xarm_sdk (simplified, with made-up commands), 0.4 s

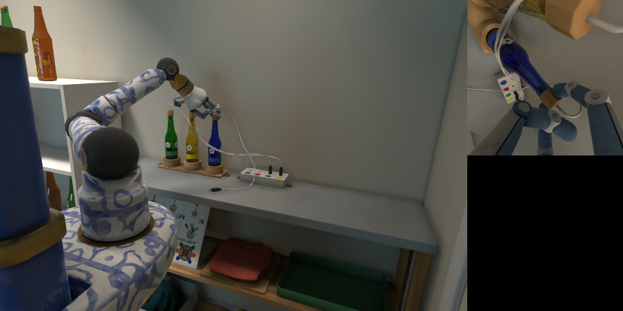R 640 48 228, 60 -39 -70, 59 -39 71, 29, tips 0 28 102, 17 11 144, -16 9 144. Base. Camera -408 -462 424, 89 36 -28, 38 -92 2
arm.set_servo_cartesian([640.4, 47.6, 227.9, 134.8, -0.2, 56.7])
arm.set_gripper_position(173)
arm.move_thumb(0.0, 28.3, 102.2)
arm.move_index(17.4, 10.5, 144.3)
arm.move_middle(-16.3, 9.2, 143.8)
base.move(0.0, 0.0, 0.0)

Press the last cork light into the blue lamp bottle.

arm.set_servo_cartesian([641.5, 46.9, 215.8, 135.1, -0.1, 56.7])
arm.set_gripper_position(86)
arm.move_thumb(0.0, 28.2, 101.5)
arm.move_index(-13.1, 1.3, 126.1)
arm.move_middle(13.8, 2.2, 126.1)
